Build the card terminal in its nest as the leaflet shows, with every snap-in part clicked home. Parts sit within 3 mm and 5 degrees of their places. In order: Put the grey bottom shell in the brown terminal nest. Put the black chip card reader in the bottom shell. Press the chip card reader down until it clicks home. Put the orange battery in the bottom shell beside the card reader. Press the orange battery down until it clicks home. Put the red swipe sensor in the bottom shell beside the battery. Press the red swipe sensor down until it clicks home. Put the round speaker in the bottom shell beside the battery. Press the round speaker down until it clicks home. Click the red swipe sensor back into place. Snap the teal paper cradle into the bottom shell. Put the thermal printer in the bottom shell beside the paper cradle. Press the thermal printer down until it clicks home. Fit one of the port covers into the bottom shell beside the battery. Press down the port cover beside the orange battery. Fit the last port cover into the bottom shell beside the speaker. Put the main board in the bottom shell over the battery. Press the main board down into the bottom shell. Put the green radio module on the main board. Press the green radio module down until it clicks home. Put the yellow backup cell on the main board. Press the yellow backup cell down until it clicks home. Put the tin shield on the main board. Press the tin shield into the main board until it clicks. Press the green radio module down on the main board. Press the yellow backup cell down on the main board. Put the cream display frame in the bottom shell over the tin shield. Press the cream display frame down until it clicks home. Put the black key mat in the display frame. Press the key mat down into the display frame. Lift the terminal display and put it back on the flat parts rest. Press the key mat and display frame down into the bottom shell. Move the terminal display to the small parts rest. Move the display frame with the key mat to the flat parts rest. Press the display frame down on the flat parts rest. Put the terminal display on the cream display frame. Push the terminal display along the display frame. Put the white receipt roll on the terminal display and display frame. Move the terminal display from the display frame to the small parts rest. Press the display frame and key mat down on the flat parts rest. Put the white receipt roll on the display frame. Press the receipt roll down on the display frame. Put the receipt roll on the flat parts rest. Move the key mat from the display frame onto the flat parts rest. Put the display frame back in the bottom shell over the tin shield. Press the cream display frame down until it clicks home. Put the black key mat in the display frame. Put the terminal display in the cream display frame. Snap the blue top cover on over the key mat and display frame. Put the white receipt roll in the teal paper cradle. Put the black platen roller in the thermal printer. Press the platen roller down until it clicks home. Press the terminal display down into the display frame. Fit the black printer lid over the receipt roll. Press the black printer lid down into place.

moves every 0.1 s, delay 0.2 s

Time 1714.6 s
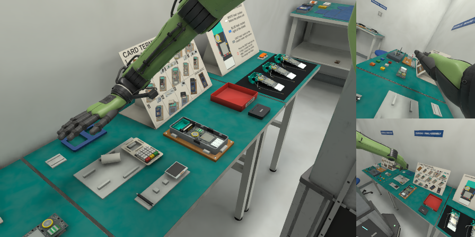C535 R448621394481587454439453436029t556604574i527643597m504653602r483645597e514538418

hold
hold
hold
hold
R500503500e500504500
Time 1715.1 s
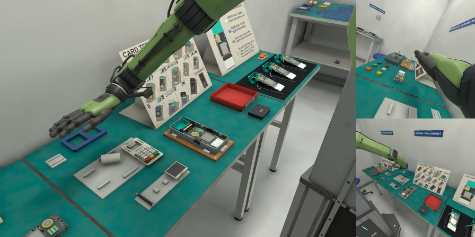C535 R446619393480585451439450438029t556604574i527643597m504653602r483645597e512539417

R500509500e500510500
R500517500e500517500
R500523500e501523499
R499528500e502527498
R499528500e501526499
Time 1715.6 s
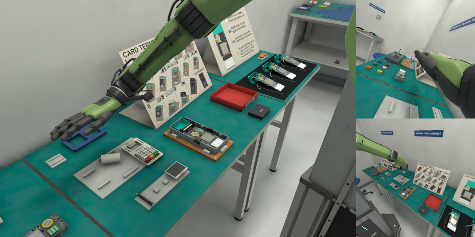C535 R446623393480585451439450438029t556604574i527643597m504653602r483645597e512542417

R500526500e501525499
R500524500e500524500
R499524500e500524500
R499525500e500524499
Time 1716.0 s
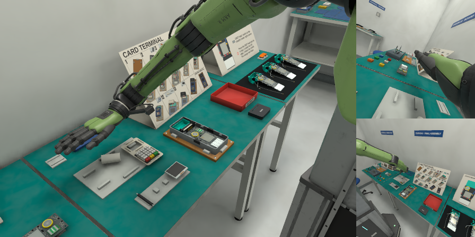C535 R446634392479585452439450438029t556604574i527643597m504653602r483645597e512553416

R499525500e500524499
R500525500e500524500
R499521500e499522500
R499515500e498518501
